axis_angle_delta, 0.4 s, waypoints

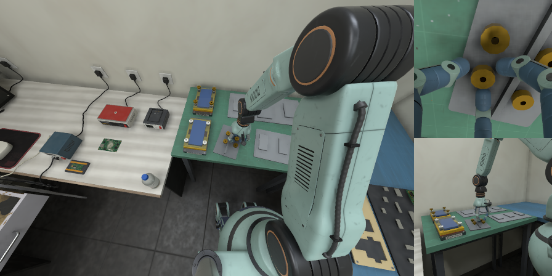R 404 44 842, 0 0 -100, 53 85 0, 32, tips 0 -24 147, 21 12 146, -21 12 146. Base. Camera 39 210 1503, 49 0 -87, -1 -100 0

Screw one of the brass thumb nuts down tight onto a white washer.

position: 0.0 0.0 0.0; gripper: 1.9; thumb: 0.0 0.8 0.0; index: -0.6 -0.3 0.0; middle: 0.6 -0.4 0.0
